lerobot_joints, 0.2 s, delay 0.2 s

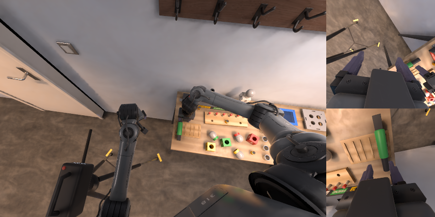R joints 16 42 -41 87 -72 -42 -34, 358 -286 97, -4 4 -100, 66 75 0, 48. L joints 15 -4 -39 90 12 -100 27, 462 -12 241, 12 0 -99, 0 -100 0, 94. Torso joints 710. Base. Camera 207 -30 967, 31 -19 -93, -53 -85 0
{"right_j1.pos": 16.0, "right_j2.pos": 41.7, "right_j3.pos": -41.2, "right_j4.pos": 87.4, "right_j5.pos": -71.9, "right_j6.pos": -42.3, "right_j7.pos": -33.8, "right_grip.pos": 51, "left_j1.pos": 15.3, "left_j2.pos": -4.1, "left_j3.pos": -38.7, "left_j4.pos": 90.4, "left_j5.pos": 12.3, "left_j6.pos": -99.7, "left_j7.pos": 26.7, "left_grip.pos": 100, "t1.pos": 709.6, "forward.pos": 0.0, "left.pos": 0.0, "turn_left.pos": 0.0}

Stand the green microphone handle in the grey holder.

{"right_j1.pos": 24.4, "right_j2.pos": 39.3, "right_j3.pos": -48.4, "right_j4.pos": 76.9, "right_j5.pos": -79.3, "right_j6.pos": -24.6, "right_j7.pos": -32.4, "right_grip.pos": 51, "left_j1.pos": 15.3, "left_j2.pos": -4.2, "left_j3.pos": -38.7, "left_j4.pos": 90.3, "left_j5.pos": 12.3, "left_j6.pos": -99.7, "left_j7.pos": 26.7, "left_grip.pos": 100, "t1.pos": 709.7, "forward.pos": -0.1, "left.pos": -0.2, "turn_left.pos": 0.0}
